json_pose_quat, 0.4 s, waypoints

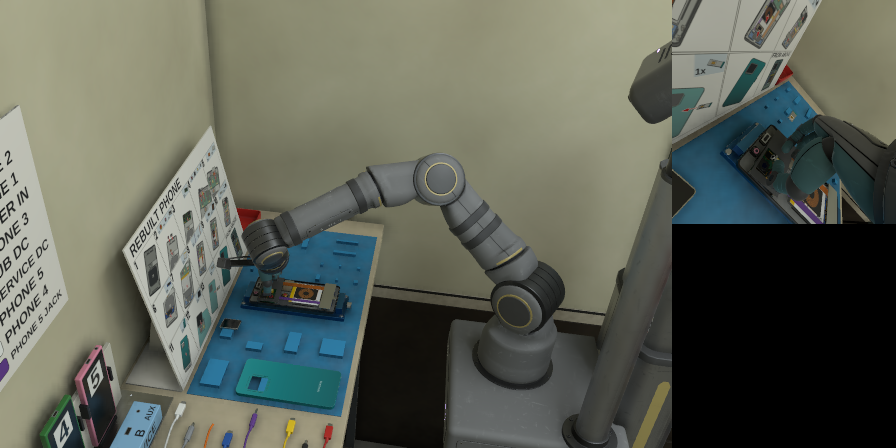R 537 -48 38, 1 2 -100, 4 -100 -2, 6, tips 15 26 91, 15 52 91, 5 37 63. Base. Camera 265 979 928, 12 -81 -57, -99 -16 3
{"arm": {"position": [0.537, -0.048, 0.038], "rotation": [0.008, -1.000, -0.018, -0.007], "gripper": 0.006, "thumb": [0.015, 0.026, 0.091], "index": [0.015, 0.052, 0.091], "middle": [0.005, 0.037, 0.063]}, "base": [0.000, 0.000, 0.000]}

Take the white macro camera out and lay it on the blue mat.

{"arm": {"position": [0.541, -0.050, 0.033], "rotation": [0.008, -1.000, -0.027, -0.007], "gripper": 0.007, "thumb": [0.014, 0.026, 0.091]}}
